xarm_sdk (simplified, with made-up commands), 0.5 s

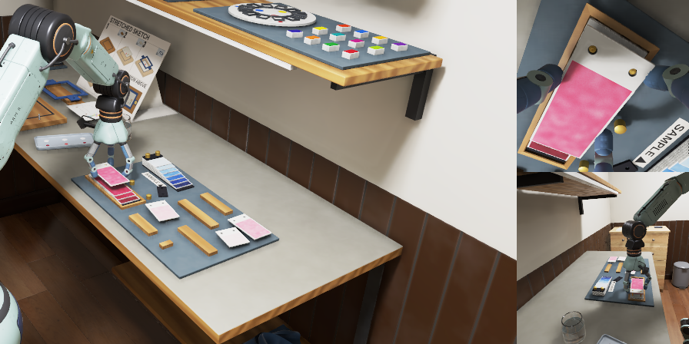R 407 340 48, -2 0 -100, 99 12 -2, 73, tips 0 -44 148, 38 23 147, -38 23 147. Base. Camera -144 -1111 833, 53 72 -44, 83 -54 10
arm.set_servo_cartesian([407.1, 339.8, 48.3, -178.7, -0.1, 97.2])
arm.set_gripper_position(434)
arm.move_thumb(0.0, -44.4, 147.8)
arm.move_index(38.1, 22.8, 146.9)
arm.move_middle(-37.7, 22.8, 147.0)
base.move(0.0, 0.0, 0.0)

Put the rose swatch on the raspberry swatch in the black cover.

arm.set_servo_cartesian([406.9, 339.8, 33.5, -178.7, -0.1, 97.2])
arm.set_gripper_position(347)
arm.move_thumb(0.0, -34.0, 146.5)
arm.move_index(34.3, 16.1, 146.2)
arm.move_middle(-33.7, 16.3, 146.7)
base.move(-0.2, 0.0, 0.0)
